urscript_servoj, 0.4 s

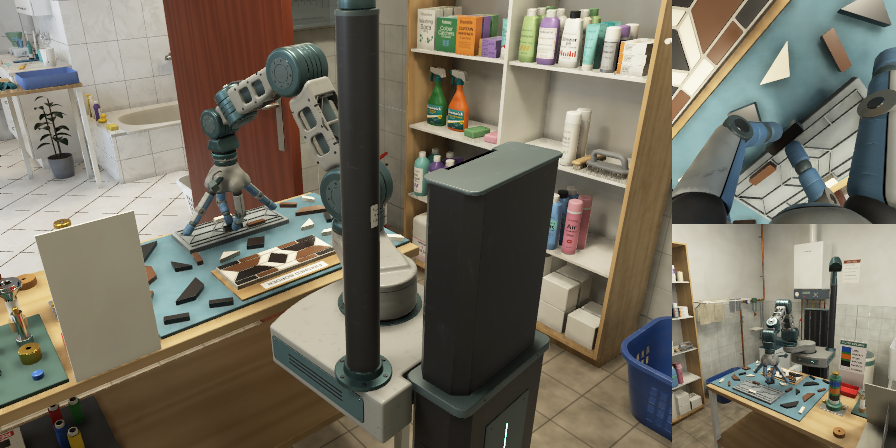R joints 30 -40 25 101 0 54 15, 595 -20 921, 0 0 -100, 100 -9 0, 12, tips 0 -16 157, 120 0 142, 0 15 157, -119 0 142. Torso joints 586. Base. Camera -563 653 1510, 68 -60 -42, -67 -74 -3
servoj([0.5319, -0.6925, 0.4312, 1.7632, -0.0031, 0.9438, 0.2550])
rq_move(235)
set_thumb([0.000, -0.016, 0.157])
set_index([0.120, 0.000, 0.142])
set_middle([0.000, 0.015, 0.157])
set_ring([-0.119, 0.000, 0.142])
set_torso([0.586])
set_base([0.000, 0.000, 0.0000])

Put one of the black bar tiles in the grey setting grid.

servoj([0.6381, -0.5602, 0.5003, 1.6501, -0.0377, 0.9906, 0.0635])
rq_move(242)
set_thumb([0.000, -0.014, 0.157])
set_middle([0.000, 0.013, 0.156])
set_ring([-0.119, 0.000, 0.143])
set_base([0.000, 0.000, 0.0001])
